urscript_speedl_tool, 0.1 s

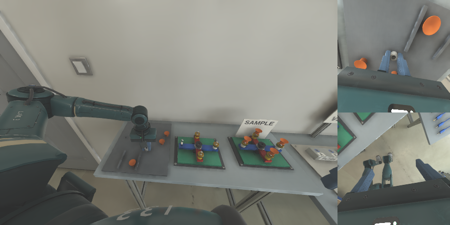R 380 248 70, 0 100 0, 91 0 -42, 110. L -112 484 342, 1 100 0, -100 1 1, 19. Base. Camera 506, 0 61 80, 100 0 0

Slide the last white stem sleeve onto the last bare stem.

speedl(in_tool([0.000, 0.000, 0.000, 0.00, 0.00, 0.00]), a=5) # right
rq_move(0) # right
speedl(in_tool([0.001, -0.001, -0.096, 0.00, 0.01, -0.26]), a=5) # left
rq_move(255) # left
set_base([0.000, 0.000, 0.00])
